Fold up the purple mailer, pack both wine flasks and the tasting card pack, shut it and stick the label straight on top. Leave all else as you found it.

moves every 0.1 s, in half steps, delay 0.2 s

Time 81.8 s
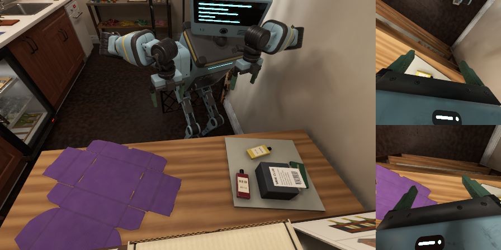C548 R479623389501600500589500546110e417583433 L565618418500600500589500546110e624582463

hold
R500496500 L500496500
R500488500e501486504 L500488500e501502494
R500478500e501472506 L498478502e500500492
R500468502e501462508 L498468500e499490494
R500460502e501456508 L500460500e495482495
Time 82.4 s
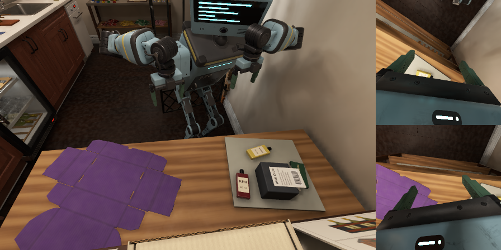C548 R479621389501600500589500546110e417581433 L565616418500600500589500546110e623582463

R500450500e502450510 L500450500e493474497
R500454500498500500500e502450510 L500452500498500500500e494470499
R500456500e501452508 L500456500e494468501
R500458500e501454506 L500458500e494468501
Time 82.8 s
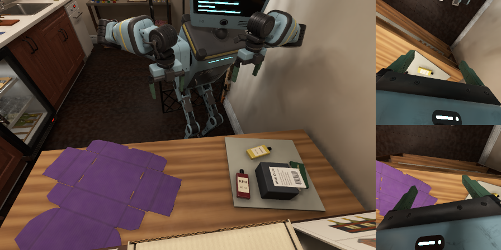C548 R478611390501600500589500546110e417572435 L564606418500600500589500546110e622578462

R500458500500500498500e501454506 L500458500e494466501
R500458500e501454506 L500458500500500498500e494464503
R500456500e503452506 L500456500e493462503
R500458500e503452506 L498460500e494464503
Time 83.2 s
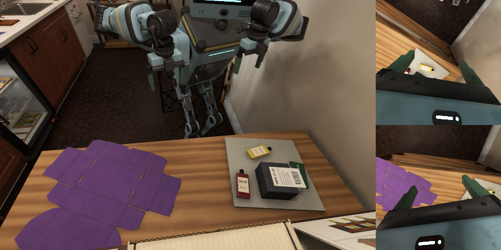C548 R478602390501600499589499546110e418561436 L565597418500600499589500546110e621571462

R500458500e501452506 L498460502e495462505
R500458500e501450508 L500456502e495460507
R500460500e501452508 L500458500e495462507
R498462502498500500500e501454506 L500462500e495464507
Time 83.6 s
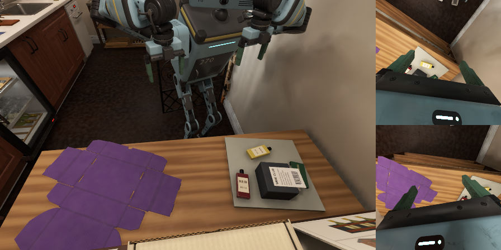C548 R478592390501600499589499546110e418550437 L564587418501600499589500546110e620562463

R498460500e500450508 L500460500e496460509
R500458500e501446508 L500458500498500500500e494458511
R500456500e504444509 L500456500e492456512
R500458500e504446509 L500458500e490458512
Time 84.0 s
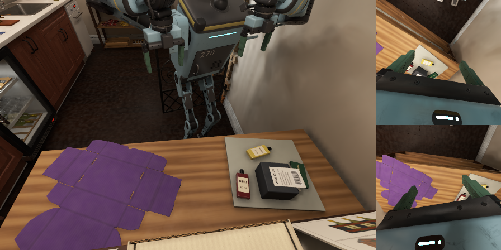C548 R478583390501600498589500546110e419539439 L564578418501600499589500546110e618553465

R500462500e504448509 L500464500e488460512
R500464500e506448509 L500466500e486462515
R502466500e506448509 L500468500e485464515
R502474498e509448506 L500474498502500500500e483468517
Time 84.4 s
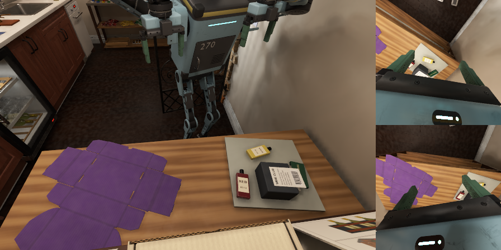C548 R478574390501600498589500546110e420527441 L564569418501600498589500546110e616544468

R504488497502500500500e511458502 L501488496e485478515
R501500496502500502500e509480496 L501500496502500502500e491496508
R501504496502500502500 L501506496
R502502498 L502504498
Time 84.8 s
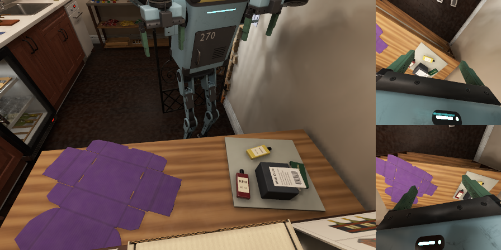C548 R478569390501600499589499546110e422516443 L564564418501600499589500546110e613537471

hold
hold
hold
B501499498
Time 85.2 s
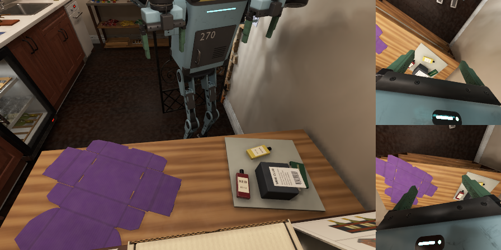C548 R479570389500600500589500546110e423516441 L565566417500600500589500546110e613538471

B504495494
B508491489
B511486483
B514481478
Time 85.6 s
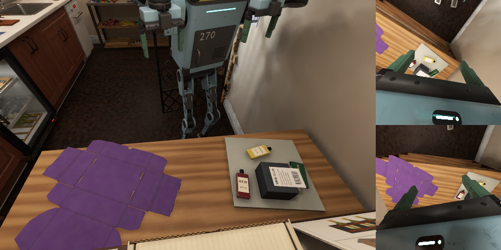C548 R477570389500600500589500545110e421516441 L563565416500600500589500545110e612538469

B518477473
B521473468
B523470464
B525468462
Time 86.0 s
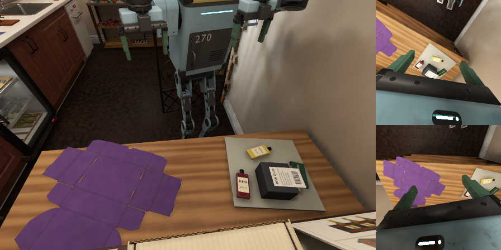C548 R462570383500600500592500538110e412516439 L550565403500600500592500539110e604538455

B527466459
B528464457
B528462455
B528462455
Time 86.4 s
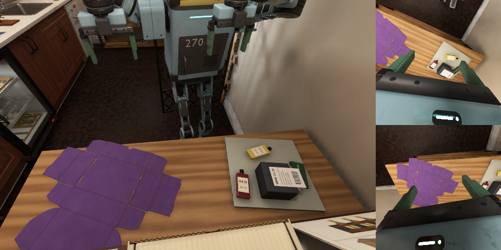C548 R438570375500600500596500527110e396516437 L528565384500600500596500527110e588538430

B529462455
B528463456
B527465458
B525467461
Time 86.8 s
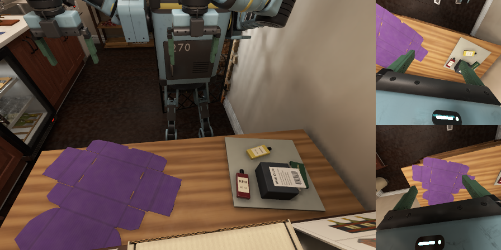C548 R409570369501600500599499513110e376516437 L499565367500600500599500513110e566538404

B523469463
B521472467
B519476471
B516480475
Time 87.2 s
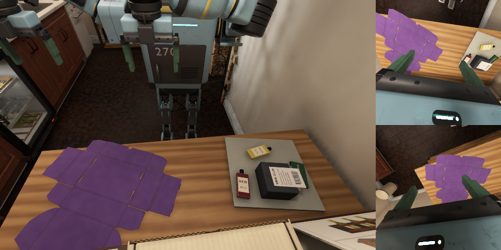C548 R383570368501600500600499501110e358516440 L473565355500600500600500502110e542538383

B513484480
B510489486
B506494492
hold
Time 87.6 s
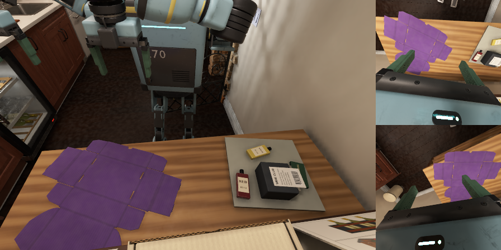C548 R368570369501600500600499494110e348516443 L457565349500600500600500494110e527538371

hold
hold
hold
hold
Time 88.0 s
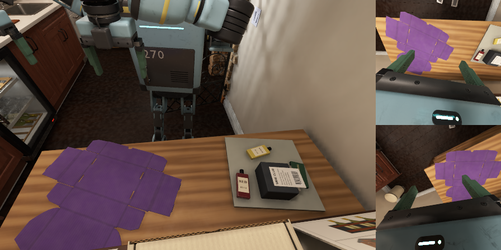C548 R367570369500600500600500493110e346516443 L455565349500600500600500494110e524538369

hold
hold
hold
hold
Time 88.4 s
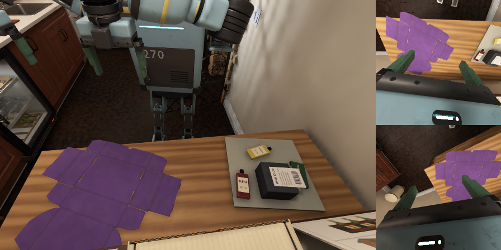C548 R367570369500600500600500493110e346516443 L455565348500600500600500494110e524538369

R496502501500502500500
R487506505500504500500
R476510511498508502500
R464514517496512503500
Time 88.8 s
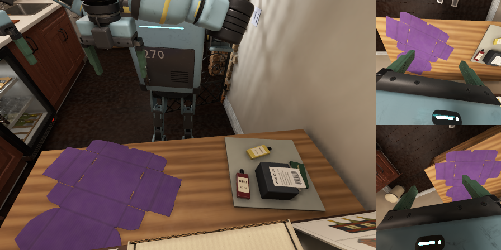C548 R366570369500600500600500492110e346516443 L455565348500600500600500494110e524538369

R455522523496514503500
R450530528499516504500
R449538530499518504500
R453546529496520503500
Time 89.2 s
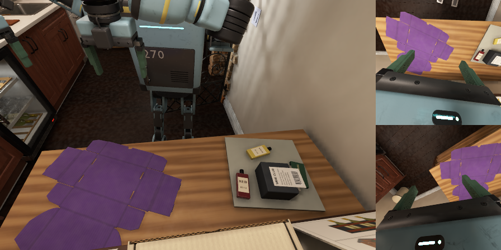C548 R358574373498600498599501483110e342520448 L455565349500600500600500494110e524538369

R456556527496520503500e468562535
R462566523496518503500e467576529
R472576515496516501500e469584520
R487584505494512501500e472592511
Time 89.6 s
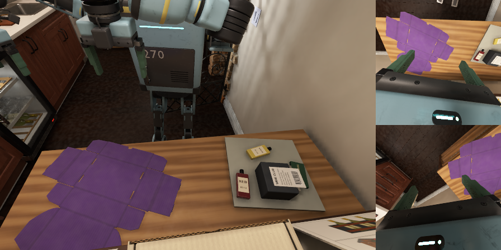C548 R348585379496600495595503469110e335532456 L455565349500600500600500494110e524538369

R501588494494510501500e477596498
R513588481494506501500e484598481
R525590469494502503500e491600471
R535580459491500504500e497594464
